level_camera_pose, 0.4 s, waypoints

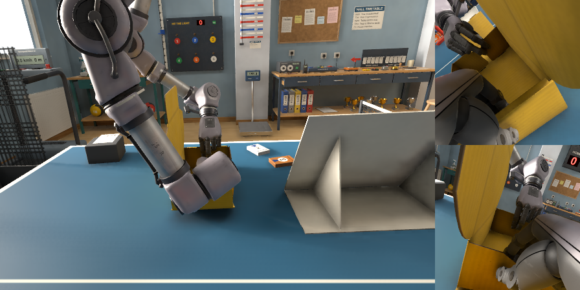R -71 349 615, -31 86 40, 12 -38 92, 5, tips 18 44 123, 21 57 124, 5 71 125, -11 41 66, -27 38 59. L -53 354 849, 1 100 5, 0 -5 100, 3, tips 15 -37 123, 21 -55 124, 5 -55 123, -12 -43 54, -28 -40 51. Base. Camera 401, -1 35 94, 100 4 0
R482587404469586540512462592005t500500500i500500500m500500500r500500500l500500500 L487589462501600505500495600003t500500500i500500500m500500500r500500500l500500500 B500500500

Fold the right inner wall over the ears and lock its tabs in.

R482588403468586539513463592000t503512495i499486494l500500501 L487588462500599512500488599001t505465481i499516493m500514493r500501502
